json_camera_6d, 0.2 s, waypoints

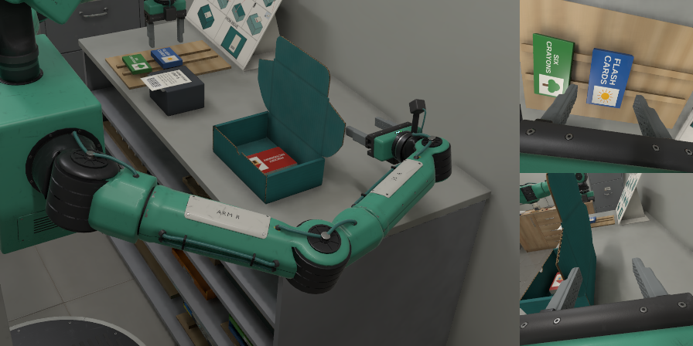R 231 -100 1610, -52 -35 77, 85 -28 45, 70. L -272 -385 2134, -5 82 57, 87 -24 42, 77. Base. Camera 1777, 5 -82 -57
{"right": {"position": [0.231, -0.100, 1.610], "rotation": [-0.057, -0.893, -0.447, 0.850, -0.278, 0.448], "gripper": 0.070}, "left": {"position": [-0.272, -0.385, 2.134], "rotation": [-0.486, -0.512, 0.708, 0.873, -0.243, 0.424], "gripper": 0.077}, "base": [0.000, 0.000, 0.000]}

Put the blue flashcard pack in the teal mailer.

{"right": {"position": [0.231, -0.100, 1.610], "rotation": [-0.056, -0.892, -0.448, 0.850, -0.278, 0.448], "gripper": 0.070}, "left": {"position": [-0.275, -0.359, 2.156], "rotation": [-0.486, -0.512, 0.708, 0.873, -0.245, 0.422], "gripper": 0.077}, "base": [0.000, 0.000, 0.000]}
